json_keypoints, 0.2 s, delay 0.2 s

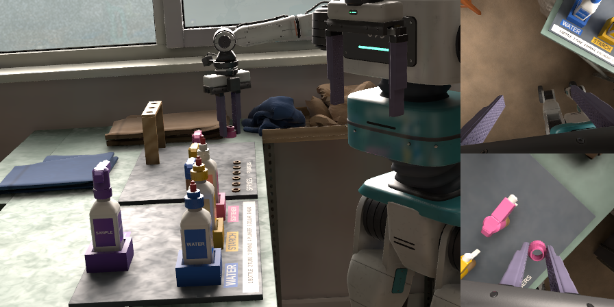R 76 -655 83, 0 -1 -100, -100 6 0, 33. L 361 187 333, 0 0 -100, 0 -100 0, 128. Base. Camera 1236 1092 610, -53 -80 -27, -82 57 -6
{"right": {"points": [76.5, -654.4, 203.5, 102.7, -656.8, 83.5, 50.0, -653.7, 83.5]}, "left": {"points": [361.0, 187.3, 452.6, 361.2, 113.3, 332.6, 360.9, 261.3, 332.6]}, "base": [0.0, 0.0, 0.000]}

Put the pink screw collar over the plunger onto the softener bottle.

{"right": {"points": [120.8, -603.9, 226.5, 142.0, -599.3, 106.4, 99.3, -609.6, 106.5]}, "left": {"points": [361.0, 187.2, 453.0, 361.2, 113.1, 333.0, 361.0, 261.1, 332.9]}, "base": [-0.1, 0.0, 0.000]}
